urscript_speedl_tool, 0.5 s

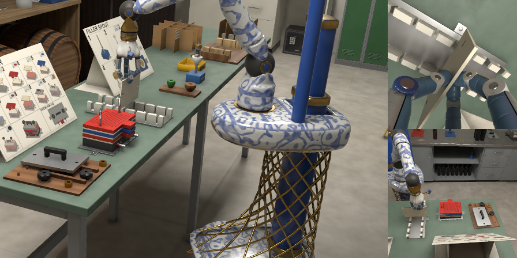R -194 632 1978, 0 100 0, -95 0 32, 0, tips 0 -10 146, 6 5 146, -6 5 145. Base. Camera 1635, 3 38 93, 100 -8 0

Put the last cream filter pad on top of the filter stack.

speedl(in_tool([0.080, -0.028, -0.112, -0.46, 0.01, 0.00]), a=5)
rq_move(251)
set_thumb([0.000, 0.000, 0.000])
set_index([0.000, 0.000, 0.000])
set_middle([0.000, 0.000, 0.000])
set_base([0.000, 0.000, 0.000])
